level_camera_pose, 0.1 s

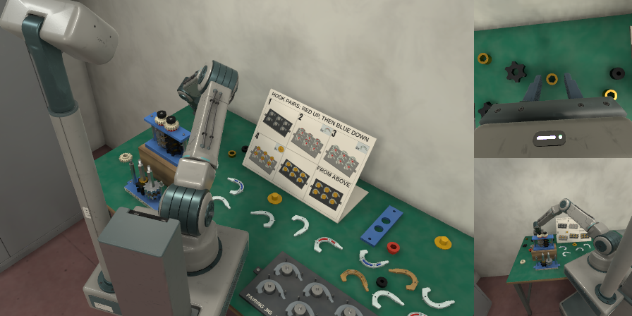R -101 1077 1463, 33 87 37, 74 0 -67, 43. Base. Camera 1971, -1 66 75, 100 1 0
R475769616533587537574500433043 B500500500

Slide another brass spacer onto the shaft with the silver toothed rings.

R475773617533587537574501433043
